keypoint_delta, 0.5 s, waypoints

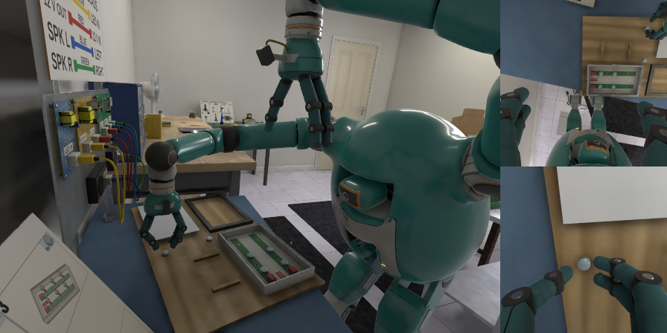R -200 399 606, 1 100 0, 86 -1 51, 24, tips 0 -21 146, 12 20 147, -12 20 146. L 80 64 466, 0 100 0, -48 0 88, 126, tips 0 75 145, 12 -74 147, -12 -74 147. Base. Camera 445, 2 28 96, 100 -7 0

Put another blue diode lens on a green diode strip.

R500521498499499502499500502t500499501i500500500m500500500 L500500500
